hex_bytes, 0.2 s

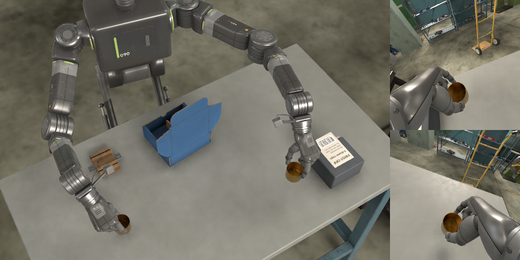R -257 1551 748, 31 94 16, 45 0 -89, 32, tips 15 13 124, 15 76 125, 6 45 63, -10 42 56, -22 42 51. L 308 1481 902, -24 96 -16, -57 0 82, 33, tips 15 -14 124, 16 -78 125, 6 -45 62, -10 -42 56, -22 -41 51. Base. Camera 1634, -1 81 58, 100 1 0

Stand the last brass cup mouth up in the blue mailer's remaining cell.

8127E97F37F67FB7FCD148008008008008008008008008008008008008008008007ED8187F0804806801D0F8008008008008008008008008008008008008008008005858ED80D
